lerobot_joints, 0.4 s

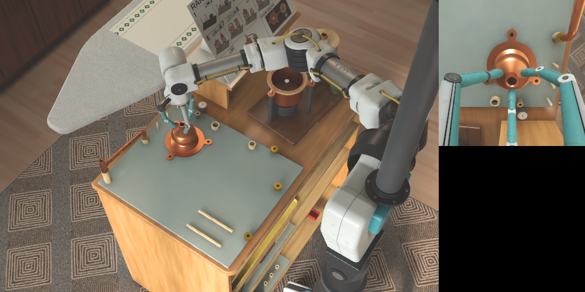R joints 78 28 -92 74 81 -80 78, 683 -166 97, 0 0 -100, 87 -50 0, 37, tips 0 -25 199, 22 12 200, -22 12 200. Torso joints 439. Base. Camera -146 678 1615, 37 -45 -81, -81 -58 -4
{"j1.pos": 78.5, "j2.pos": 27.9, "j3.pos": -91.5, "j4.pos": 74.5, "j5.pos": 81.2, "j6.pos": -80.2, "j7.pos": 77.5, "grip.pos": 21, "thumb_x.pos": 0.0, "thumb_y.pos": -25.1, "thumb_z.pos": 199.3, "index_x.pos": 21.7, "index_y.pos": 12.2, "index_z.pos": 199.7, "middle_x.pos": -21.8, "middle_y.pos": 12.5, "middle_z.pos": 199.6, "t1.pos": 438.9, "forward.pos": 0.0, "left.pos": 0.0, "turn_left.pos": 0.0}

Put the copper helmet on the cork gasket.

{"j1.pos": 79.0, "j2.pos": 28.0, "j3.pos": -92.1, "j4.pos": 74.6, "j5.pos": 81.7, "j6.pos": -79.9, "j7.pos": 77.6, "grip.pos": 11, "thumb_x.pos": 0.0, "thumb_y.pos": -14.8, "thumb_z.pos": 198.3, "index_x.pos": 9.8, "index_y.pos": 5.3, "index_z.pos": 197.2, "middle_x.pos": -9.9, "middle_y.pos": 5.7, "middle_z.pos": 197.2, "t1.pos": 438.2, "forward.pos": 0.1, "left.pos": -0.2, "turn_left.pos": 0.0}
